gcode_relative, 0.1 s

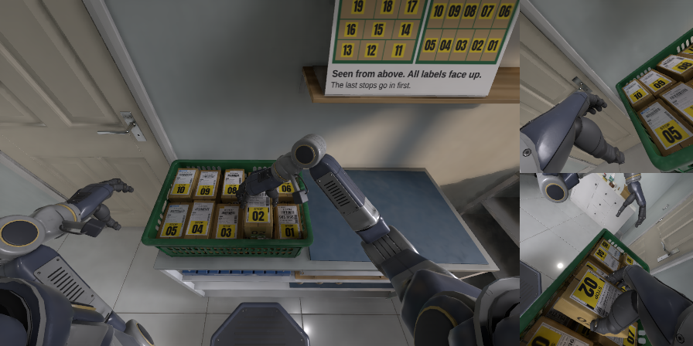R 416 2 239, 0 0 -100, 0 100 0, 81, tips 15 2 125, 20 99 126, 4 96 125, -13 96 122, -28 95 107. L 382 383 277, 25 -1 -97, -97 -1 -25, 90, tips 15 6 125, 21 -99 125, 4 -99 125, -13 -99 121, -28 -100 105. Base. Head 0 50. Camera 110 1 749, 64 0 -77, 0 -100 0

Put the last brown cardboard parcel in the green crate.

T1 G91 G1 X0.0 Y0.0 Z0.0 A0.0 B0.0 C0.0 S65.5
T1 M100 (thumb) -1.3 -0.4 0.0
T1 M100 (index) -0.3 1.1 0.0
T2 G91 G1 X0.0 Y0.0 Z0.0 A0.0 B0.0 C0.0 S90.4
